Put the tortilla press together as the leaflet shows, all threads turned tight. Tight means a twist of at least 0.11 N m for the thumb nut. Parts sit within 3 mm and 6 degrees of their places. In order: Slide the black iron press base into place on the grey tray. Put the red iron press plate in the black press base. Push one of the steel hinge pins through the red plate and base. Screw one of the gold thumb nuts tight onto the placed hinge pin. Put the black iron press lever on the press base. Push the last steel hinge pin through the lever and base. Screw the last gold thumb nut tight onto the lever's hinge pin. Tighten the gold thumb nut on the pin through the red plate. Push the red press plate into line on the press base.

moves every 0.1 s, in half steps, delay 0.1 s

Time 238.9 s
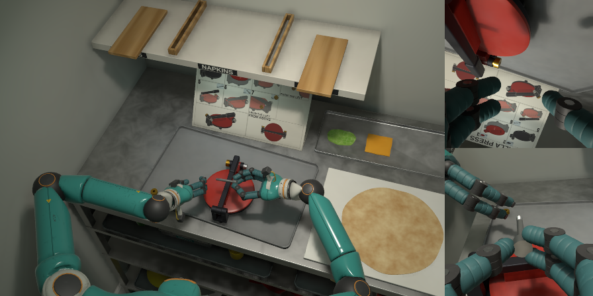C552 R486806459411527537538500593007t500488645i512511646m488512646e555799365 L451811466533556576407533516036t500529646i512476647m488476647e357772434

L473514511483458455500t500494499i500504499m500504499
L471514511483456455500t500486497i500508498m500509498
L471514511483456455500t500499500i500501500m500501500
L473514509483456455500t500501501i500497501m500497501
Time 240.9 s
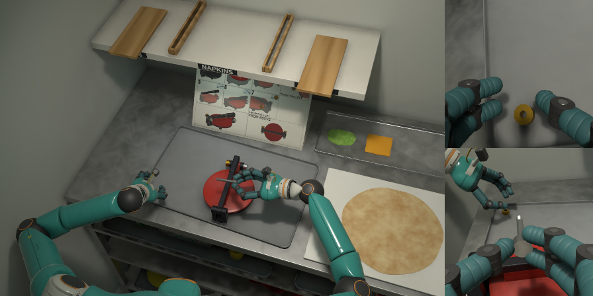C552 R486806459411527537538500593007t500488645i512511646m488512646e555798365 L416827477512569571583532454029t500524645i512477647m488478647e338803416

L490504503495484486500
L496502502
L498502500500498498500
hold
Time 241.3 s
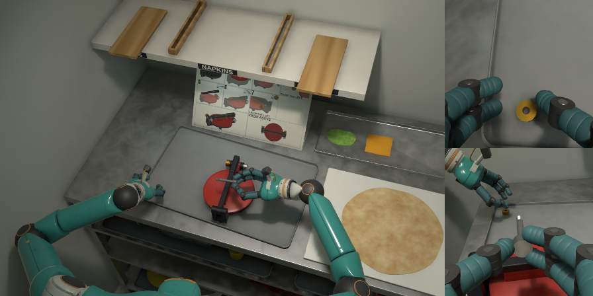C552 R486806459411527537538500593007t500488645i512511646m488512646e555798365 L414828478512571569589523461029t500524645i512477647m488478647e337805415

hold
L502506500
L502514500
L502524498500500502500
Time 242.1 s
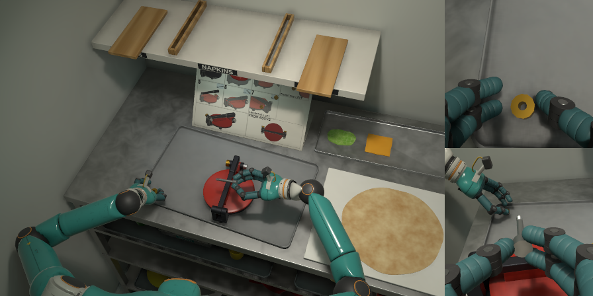C552 R486806459411527537538500593007t500488645i512511646m488512646e555798365 L414835477511571570589523462029t500524645i512477647m488478647e337808414

L500508500
L500506500500500500500
hold
hold
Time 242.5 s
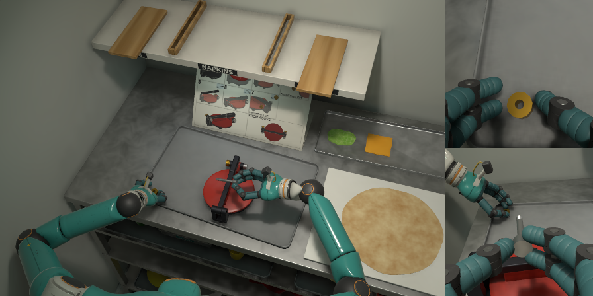C552 R486806459411527537538500593007t500488645i512511646m488512646e555798365 L415836477512570570589523462028t500523645i512477647m488478647e337808413

Lt500497500i500504500m500504500
L498504500t500496500i500505500m500505500
hold
Lt500496500i500505500m500505500
Lt500496500i500505500m500505500
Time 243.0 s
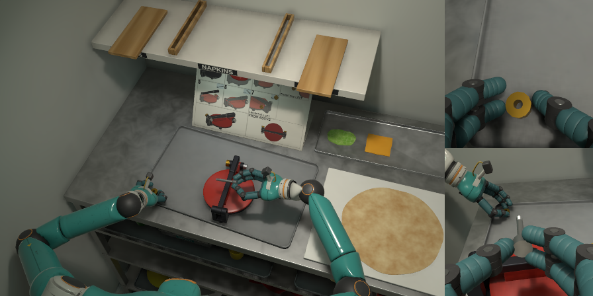C552 R486806459411527537538500593007t500488645i512511646m488512646e555799365 L415836477512570570589523461021t500520645i512482647m488482647e337808413

Lt500501500i500505500m500502500
Li500505500m500500499
Li500505500m500500499
Li500505500
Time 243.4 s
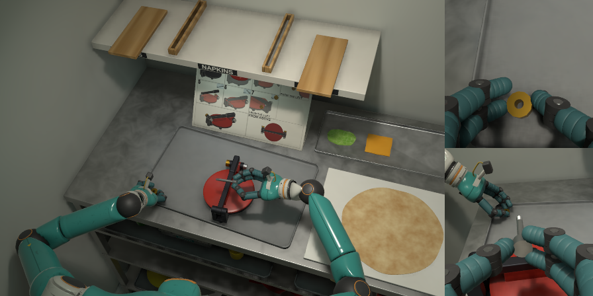C552 R486806459411527537538500593007t500488645i512511646m488512646e555798365 L415836477512570570589523462018t500520645i512487647m488482647e337808413

Li500505500
Li500505500
Li500505500
Lt500498500i500501499m500502500
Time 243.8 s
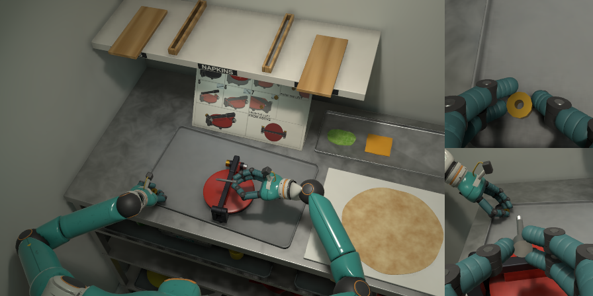C552 R486806459411527537538500593007t500488645i512511646m488512646e555798365 L415836477512570570589523462016t500520645i512492647m488482646e337808413

Lt500494499i500503498m500505499
Lt500490497i500505497m500508498
Lm500508497
hold
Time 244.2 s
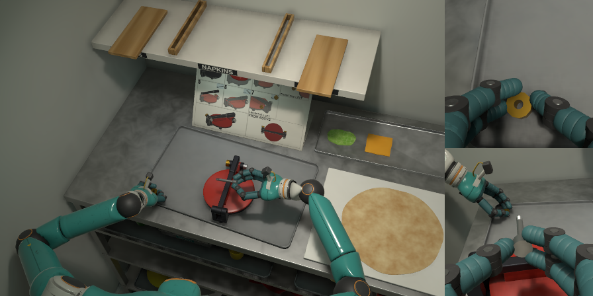C552 R486806459411527537538500593007t500488645i512511646m488512646e555798365 L415836477512570570589523462010t500517645i512497645m488483647e337808413

Lt500498499i500500501m500507498
Lt500499500i500498501m500506498
hold
hold
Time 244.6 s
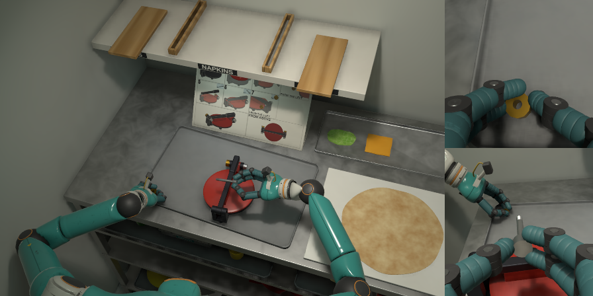C552 R486806459411527537538500593007t500488645i512511646m488512646e555798365 L415836477512571570589523462010t500517644i512497645m488483647e337808413

L500500500t500497499i500501500m500507498
L500498500t500495499
L500492500t500496499i500501500
L500484500t500498499i500499500m500505498
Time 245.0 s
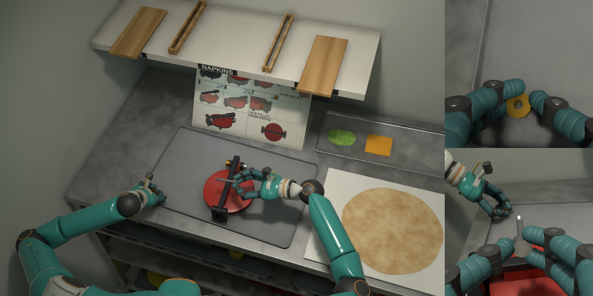C552 R486806459411527537538500593007t500488645i512511646m488512646e555799365 L414836477511571570589523462010t500517645i512498645m488483647e337808413

L500476500
L500472500
L502474502t500496499
L500482500
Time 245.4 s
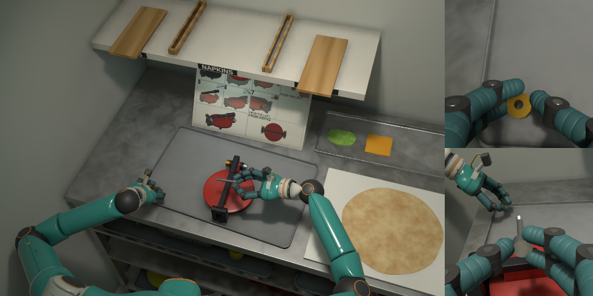C552 R486806459411527537538500593007t500488645i512511646m488512646e555798365 L415830477512571570589523462011t500518645i512496645m488483646e337806415

L500490500
hold
hold
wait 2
R505506491500498504500 L504500500498506504500
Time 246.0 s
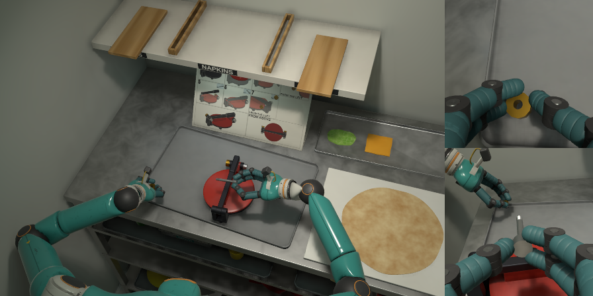C552 R486806459411527537538500593007t500488645i512511646m488512646e555798365 L415829477512571570589523462011t500518645i512496645m488483646e337806415

R512512481503496508500 L508500499497512506500
R521524468505496514500 L516498498495522511500
R526534455506496517500 L522498498494532517500e502472516
R527550447506494519500 L526498497492540519500
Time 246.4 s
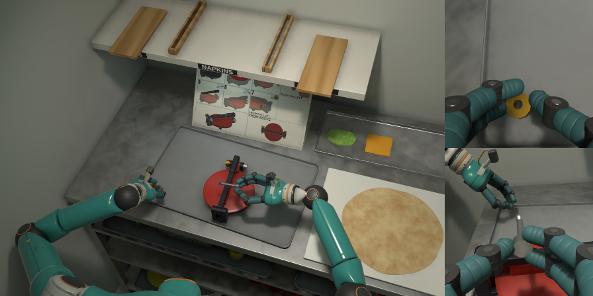C552 R489810453408520535536500593007t500488645i512511646m488512646e556806358 L417829477515574566582528450011t500518645i512496645m488483646e338802417

R527558445506494517500 L528498499492546521500
R519562452503496510500m500487494 L530498497492552521500
R512554465502498504500 L528496497494552517500
R506540477502498500500 L526496497497552514500
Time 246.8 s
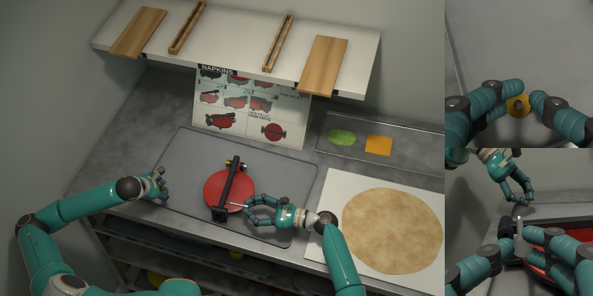C552 R494822442406510532532500595007t500488645i512511646m488512646e556817348 L424829476525580554553536423011t500518645i512496645m488483646e339796421

R503530486500498496500 L526498495499554514500
R501514494 L526496495501554510500
L526496495503554508500
R500500500 L523498494505556508500
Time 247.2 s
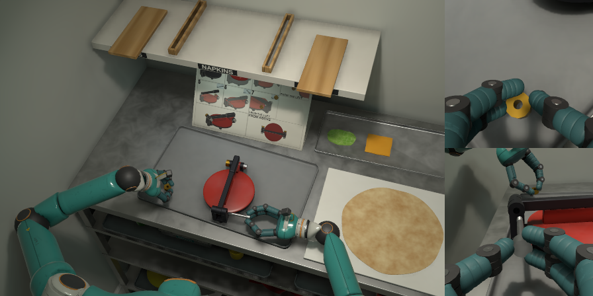C552 R495827440406511532532499595007t500488645i512511646m488512646e556818346 L430828475536583542515539409011t500518645i512496645m488483646e340793423

L521498494507556505500
R500500500 L519496494508554503500
L519496492510554501500
L519498492512554499500e500494502
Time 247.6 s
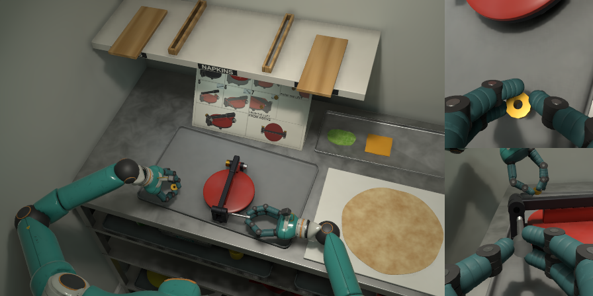C552 R495827440406511531532499595007t500488645i512511646m488512646e556818346 L435827473547583529475544414011t500518645i512496645m488483646e341792423

L517498492514554499500
L517498492516554498500
L517498490516554496500
L517498490516552494500
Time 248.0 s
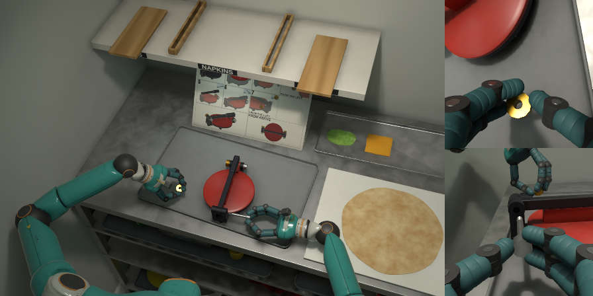C552 R495827440406511531532499595007t500488645i512511646m488512646e556818346 L439827471557581516444552436011t500518645i512496645m488483646e342792424

L515498490517552494500
L515498490519552492500
L515498490519552490500
L513498491519550488500
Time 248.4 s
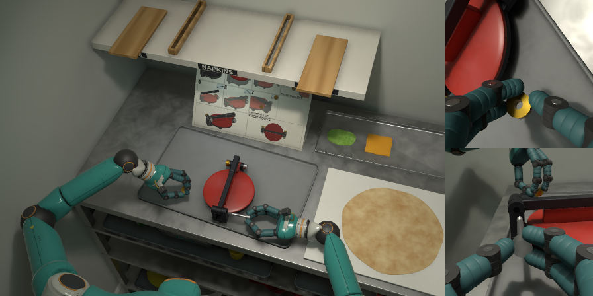C552 R495827440406511531532499595007t500488645i512511646m488512646e556818346 L443827468564576502428562469011t500518645i512496645m488483646e345795425

L513498489519550488500
L513500489521550486500
L513498489520550484500
L511500489520550484500
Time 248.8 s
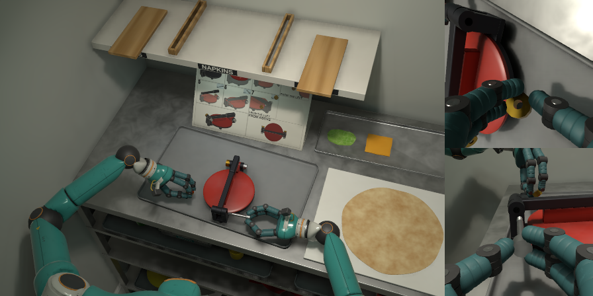C552 R495827440406511531532499595007t500488645i512511646m488512646e556818346 L446826465569571486429571507011t500518645i512496645m488483646e349800426

L511498489520548482500
L511498489520548480500
L511500487522546480500
L511500487522546478500
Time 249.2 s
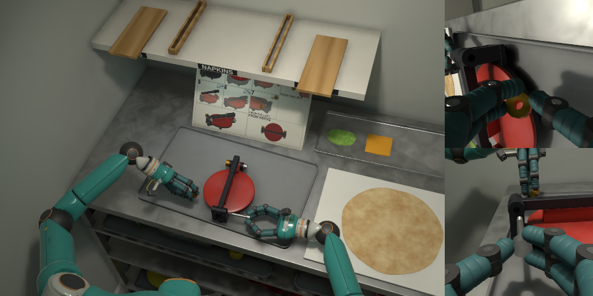C552 R495827440406511531532499595007t500488645i512511646m488512646e556818346 L448826462571564470449575541011t500518645i512496645m488483646e356803427

L509498489520546476500e531506509
L509498487519546474500e533504511
L509500487519544474500e537506508
L511500487519544474500e539506508
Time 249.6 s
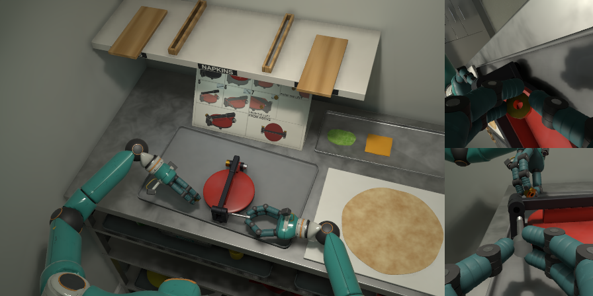C552 R495827440406511531532500595007t500488645i512511646m488512646e556818346 L450826459568557455482574565011t500518645i512496645m488483646e363805429

L511500487519544472500e541504508
L509502485519542470500e541504508
L509498487517540468500i500501500m500506499e541500506
L507500487515536472500t500497499
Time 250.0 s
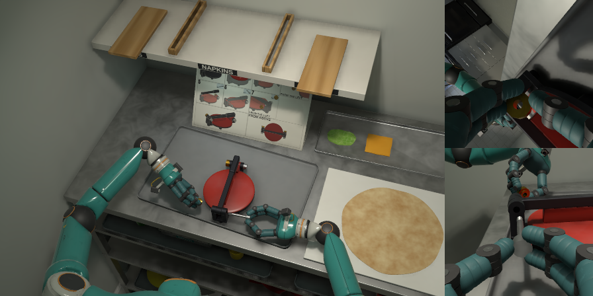C552 R495827440406511531532499595007t500488645i512511646m488512646e556818346 L452825455563550440521563575011t500518645i512496645m488483646e372806430

L507500489514532476500
L505498491510522483500
L504500496505514489500
hold
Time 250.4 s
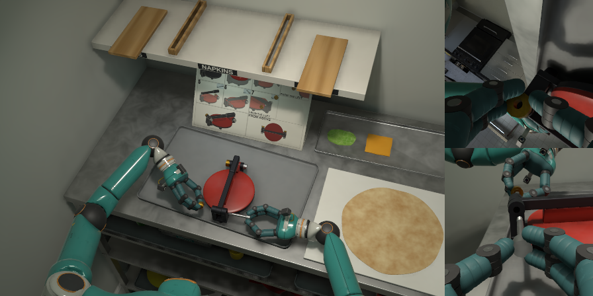C552 R495827440406511531532500595007t500488645i512511646m488512646e556818346 L454825453557546431546552572010t500518645i512497645m488483647e378805431

L500500500502502498500
hold
hold
R502496500
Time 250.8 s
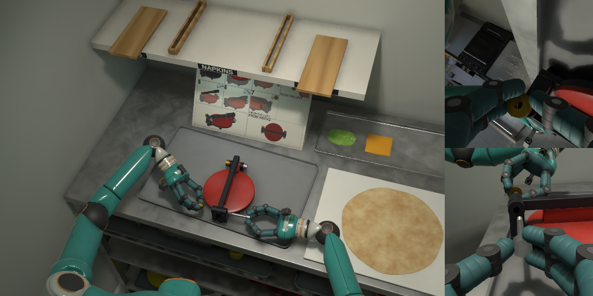C552 R495827440406511531532499595007t500488645i512511646m488512646e556818346 L454825453556545431548550572010t500518645i512497645m488483647e378805431

R502492498500498498500
R502488496498498496500e512482503
R504486496498498496500
R504486498
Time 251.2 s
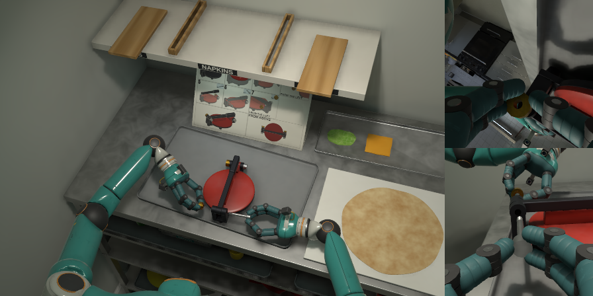C552 R495825439406513530531500595007t500488645i512511646m488512646e558815347 L454825453556545431548550572010t500518645i512497645m488483647e378805431

R502490498500498498500
hold
R500498500
hold
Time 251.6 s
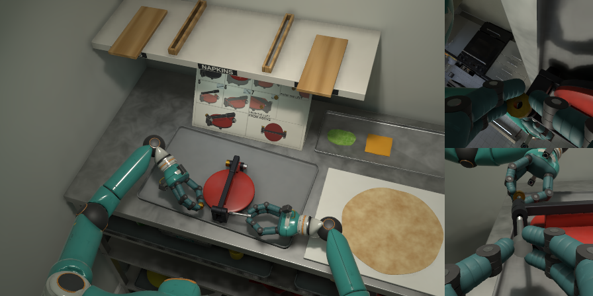C552 R496824439405514529530500596007t500488645i512511646m488512646e558814347 L454825453556545431548550572010t500518645i512497645m488483647e378805431

hold
R498500500i500489495
R494500501
R492500501500502498500
R490500503
R492500503t500514494
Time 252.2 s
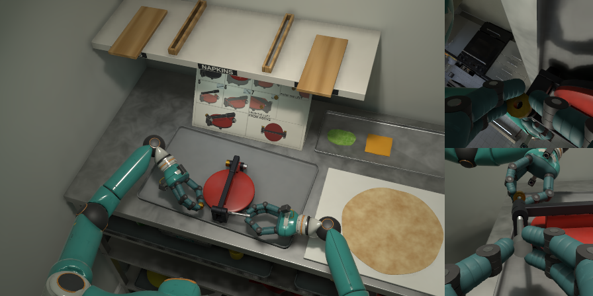C552 R494824439406515530530499595007t500488645i512511646m488512646e558814347 L454825453556545431548550572010t500518645i512497645m488483647e378805431

R492500501
R494500501
R496500500
hold
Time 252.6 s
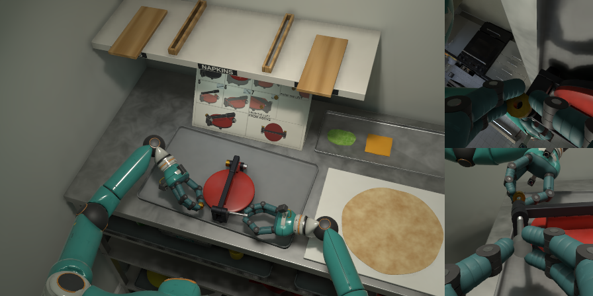C552 R493824439406515530530499595007t500488645i512511646m488512646e558814347 L454825453556545431548550572010t500518645i512497645m488483647e378805431

hold
R498498502500500498500
R496498502497500494500
R496498502497498492500
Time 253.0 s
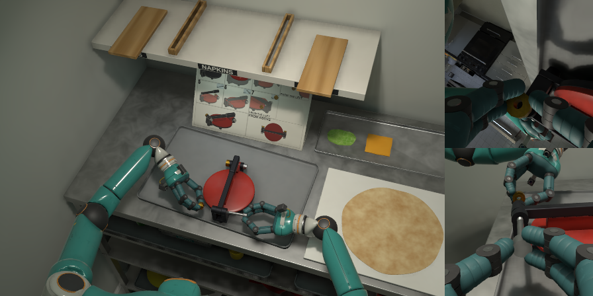C552 R492823440406517530530500595007t500488645i512511646m488512646e558813348 L454825453556545431548550572010t500518645i512497645m488483647e378805431

R494500503497498492500 Lm500507497
R492500503497498492500
R492500503
R492500503500500498500
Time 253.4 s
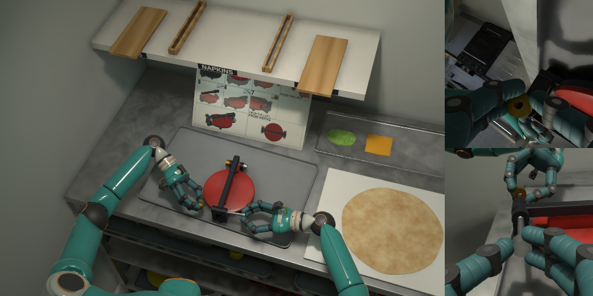C552 R491823440407522528529500596007t500488645i512511646m488512646e559811350 L454825453556545431548550572010t500518645i512497645m488483646e378805431

R492502503
R494502501
R496502500
R498502500
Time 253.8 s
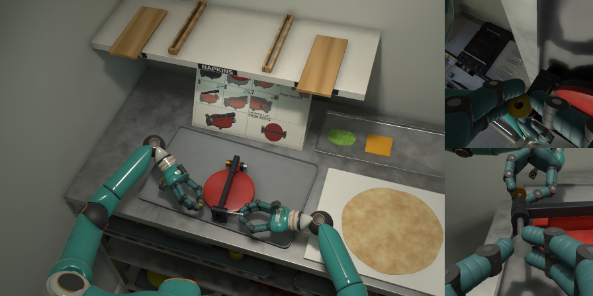C552 R490824441407522528529500596007t500488645i512510646m488512646e558811350 L454825453556545431548550572011t500518645i512497645m488484646e378805431

hold
hold
R498502500500500502500
hold
R496502502500500504500
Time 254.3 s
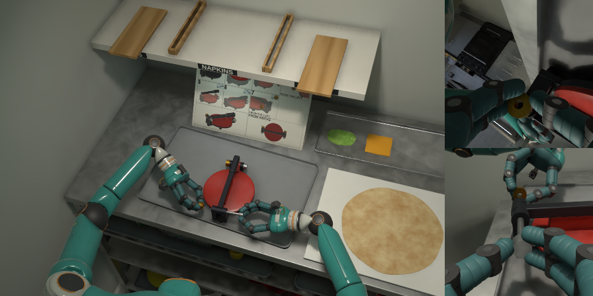C552 R489824441407522528529500596007t500488645i512510645m488512646e558812350 L454825453556545431548550572011t500518645i512497645m488484646e378805431

R494502503502500504500
R492504503502500504500
R492502503500500504500
R492502503500500504500
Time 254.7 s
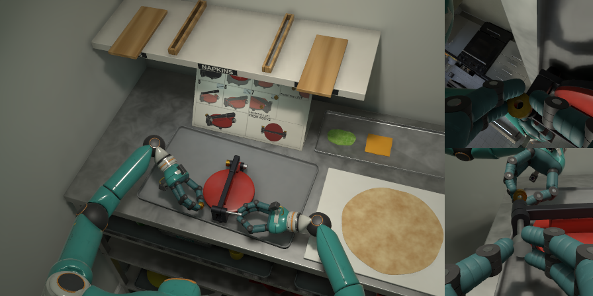C552 R488825441406518529529499596007t500488645i512510645m488512646e556814351 L454825453556545431548550572011t500518645i512497645m488484646e378805431

R494502501
R494502501500500502500
R492502503
R494502503
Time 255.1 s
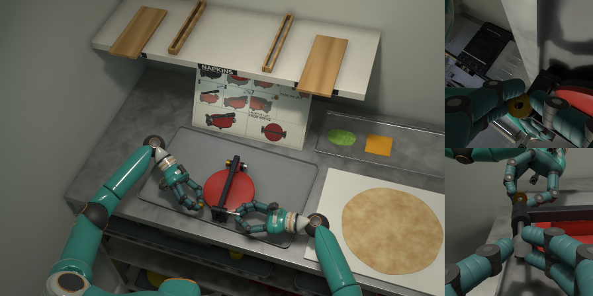C552 R487825442406516529529500596007t500488645i512510645m488512646e555815351 L454825453556545431548550572011t500518645i512497645m488484646e378805431

R494502501
hold
hold
hold
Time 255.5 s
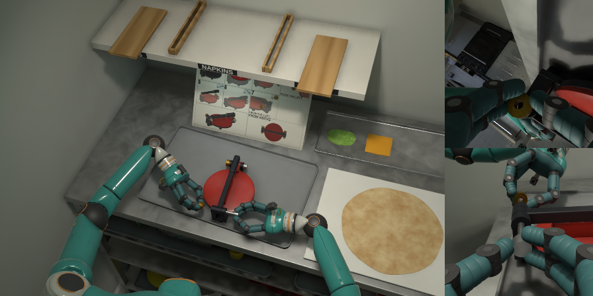C552 R486825442406516529529500596007t500488645i512510645m488512646e555815351 L454825453556545431548550572011t500518645i512497645m488484646e378805431

R498500500500502502500t500515493i500491497
hold
R496500500502500504500
R492498503502500504500
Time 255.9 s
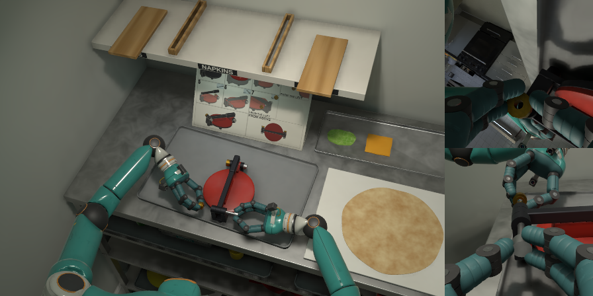C552 R485825442405514529530500596007t500488645i512511646m488512646e554817351 L454825453556545431548550572011t500518645i512497645m488484646e378805431

hold
R496500500500502502500
hold
hold
